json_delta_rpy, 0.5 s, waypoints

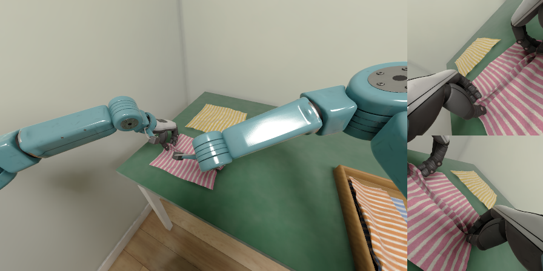R 518 -40 794, 1 0 -100, 93 -36 1, 0, tips 18 41 123, 22 55 124, 6 51 121. L 606 130 813, 1 0 -100, -86 52 -1, 17, tips 15 -26 125, 21 -58 125, 4 -58 125. Base. Head 0 42. Camera 230 0 1197, 74 0 -67, 0 -100 0

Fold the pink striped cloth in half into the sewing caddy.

{"right": {"position": {"x": -0.6, "y": -0.5, "z": -1.9}, "rotation": {"roll": -0.2, "pitch": 0.2, "yaw": -0.1}, "thumb": {"thumb_x": -0.2, "thumb_y": 8.1, "thumb_z": -2.7}, "index": {"index_x": -1.2, "index_y": -9.3, "index_z": -3.9}, "middle": {"middle_x": -0.8, "middle_y": -5.7, "middle_z": -3.1}}, "left": {"position": {"x": 0.1, "y": -0.1, "z": -0.2}, "grip": 0.37, "thumb": {"thumb_x": -2.6, "thumb_y": 18.2, "thumb_z": -0.9}, "index": {"index_x": -0.1, "index_y": 0.9, "index_z": -0.2}, "middle": {"middle_x": 0.0, "middle_y": -0.5, "middle_z": -0.2}}, "base": {"forward": 0.0, "left": -0.1, "turn_left": 0.0}}
